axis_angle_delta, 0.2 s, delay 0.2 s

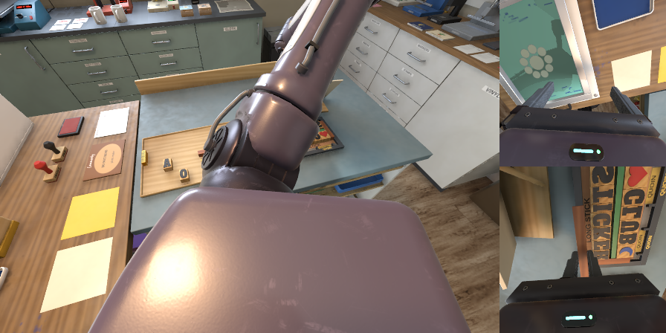R -24 -704 941, 1 0 -100, -37 93 0, 17. L 507 70 1037, 0 0 -100, 0 -100 0, 110. Base. Head -85 53. Camera 60 -77 1424, 5 -59 -80, -100 -9 0

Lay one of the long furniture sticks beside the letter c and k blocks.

right position: -7.8 -1.9 -1.3; rotation: -0.54 0.82 -0.16 0.2; gripper: 0.9
left position: 0.0 0.0 0.0; rotation: -0.35 -0.94 0.00 0.1
base: 0.0 0.0 0.0
head: 0.1 0.0
